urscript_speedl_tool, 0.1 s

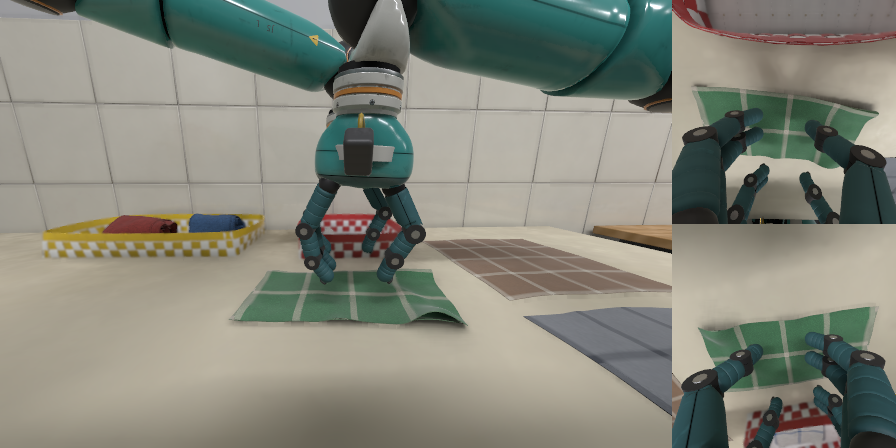R 22 95 228, -3 100 8, -99 -4 11, 45, tips 0 -31 145, 12 30 147, -12 30 146. L 15 96 319, 0 99 -11, 100 0 1, 45, tips 0 31 145, 12 -30 147, -12 -30 146. Base. Head -3 12. Camera 933, 0 21 98, 100 0 0

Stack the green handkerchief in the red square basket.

speedl(in_tool([0.003, 0.008, 0.015, 0.16, -0.10, -0.25]), a=5) # right
rq_move(163) # right
set_thumb([0.000, 0.000, 0.000]) # right
set_index([0.000, 0.000, 0.000]) # right
set_middle([0.000, 0.000, 0.000]) # right
speedl(in_tool([0.008, 0.010, 0.023, 0.01, -0.01, 0.13]), a=5) # left
rq_move(162) # left
set_thumb([0.000, 0.000, 0.000]) # left
set_index([0.000, 0.000, 0.000]) # left
set_middle([0.000, 0.000, 0.000]) # left
set_base([0.000, 0.000, 0.00])
set_head([0.00, 0.00])
